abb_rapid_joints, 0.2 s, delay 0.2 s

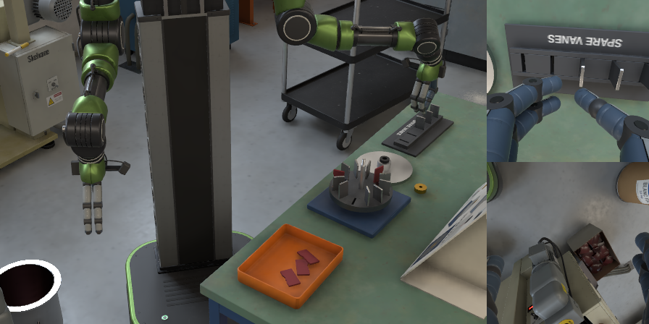R joints 10 -7 92 -3 -109 -5, 397 -282 73, 27 -5 -96, 96 -9 27, 126, tips 0 -75 146, 12 74 147, -12 74 147. L joints 80 1 87 -27 -65 -127, 120 643 99, 6 -7 -100, -59 80 -9, 13, tips 0 15 145, 12 -14 147, -12 -14 147. Torso joints 810. Base. Camera 1739 -213 1084, -82 17 -55, 21 98 0
T_ROB_R: MoveAbsJ [10.0,-6.9,91.9,-3.2,-109.1,-4.6], vmax, fine, tool0;
T_ROB_R: g_MoveTo 126.1;
T_ROB_R: Set_thumb [0.0,-74.9,145.6];
T_ROB_R: Set_index [11.5,73.7,146.7];
T_ROB_R: Set_middle [-11.5,73.7,146.7];
T_ROB_L: MoveAbsJ [80.0,1.2,86.9,-26.8,-64.9,-126.6], vmax, fine, tool0;
T_ROB_L: g_MoveTo 12.6;
T_ROB_L: Set_thumb [0.0,15.5,145.3];
T_ROB_L: Set_index [11.5,-14.4,146.5];
T_ROB_L: Set_middle [-11.5,-14.2,146.9];
Set_torso [810.1];
Set_base [0.0,0.0,0.0];

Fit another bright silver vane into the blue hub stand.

T_ROB_R: Set_index [11.5,73.6,146.8];
T_ROB_R: Set_middle [-11.5,73.6,146.8];
T_ROB_L: MoveAbsJ [81.7,2.5,83.7,-27.8,-63.9,-125.3], vmax, fine, tool0;
T_ROB_L: g_MoveTo 13.1;
T_ROB_L: Set_thumb [0.0,15.9,145.3];
T_ROB_L: Set_index [11.5,-14.5,146.5];
T_ROB_L: Set_middle [-11.5,-14.3,146.8];
Set_base [0.1,-0.1,0.0];
